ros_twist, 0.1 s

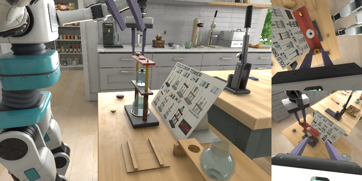R 421 -194 452, 53 32 -79, 52 -86 0, 80. L 520 23 329, 0 1 -100, -96 29 0, 37. Base. Camera 246 -810 448, 29 89 -35, 95 -30 3

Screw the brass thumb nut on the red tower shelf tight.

right_twist: {linear: {x: 0.000, y: 0.000, z: 0.000}, angular: {x: 0.00, y: 0.00, z: 0.00}}
right_gripper: {position: 0.080}
left_twist: {linear: {x: 0.000, y: 0.000, z: -0.005}, angular: {x: 0.00, y: 0.00, z: 2.01}}
left_gripper: {position: 0.037}
cmd_vel: {linear: {x: 0.000, y: 0.000}, angular: {z: 0.00}}
